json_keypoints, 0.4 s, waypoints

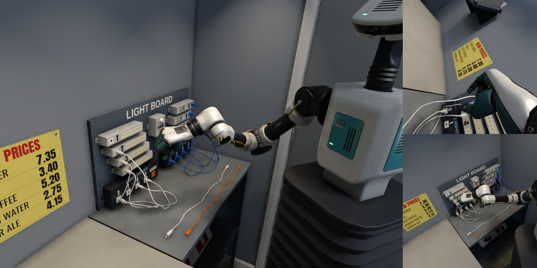R 478 -366 270, 44 -28 -85, 90 21 39, 11, tips 15 28 125, 16 66 126, 6 43 74, -10 40 66, -21 39 60. Base. Camera 702 439 701, -39 -84 -38, -92 40 6
{"arm": {"points": [425.5, -332.3, 372.9, 464.1, -369.1, 264.3, 492.2, -362.5, 276.6], "thumb": [15.2, 28.4, 124.7], "index": [15.5, 66.0, 125.5], "middle": [5.8, 43.5, 74.5], "ring": [-9.9, 39.9, 66.3], "little": [-21.0, 38.7, 59.9]}, "base": [0.0, 0.0, 0.000]}

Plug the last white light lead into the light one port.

{"arm": {"points": [431.2, -298.4, 322.6, 483.7, -330.6, 218.5, 506.1, -311.1, 228.4], "thumb": [15.1, 28.4, 124.7], "index": [15.3, 65.9, 125.5], "middle": [5.7, 43.6, 74.7], "ring": [-10.0, 40.2, 65.6], "little": [-20.7, 38.6, 60.0]}, "base": [-0.1, 0.0, 0.000]}
